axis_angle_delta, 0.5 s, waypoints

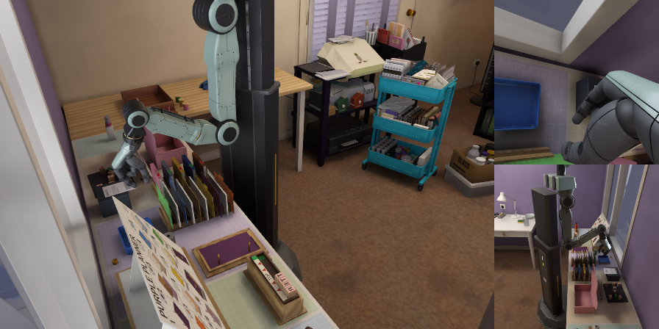R 360 -200 173, -20 28 -94, 31 -89 -33, 18, tips 20 30 148, 21 82 150, 8 52 90, -13 48 80. Base. Camera 1169 617 888, -77 -37 -52, -42 91 -4

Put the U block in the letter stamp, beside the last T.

position: -5.5 -12.2 -2.3; rotation: -0.02 -0.09 -1.00 40.6; gripper: 1.9; thumb: 0.0 0.0 0.0; index: 0.0 0.0 0.0; middle: 0.0 0.0 0.0; ring: 0.0 0.0 0.0
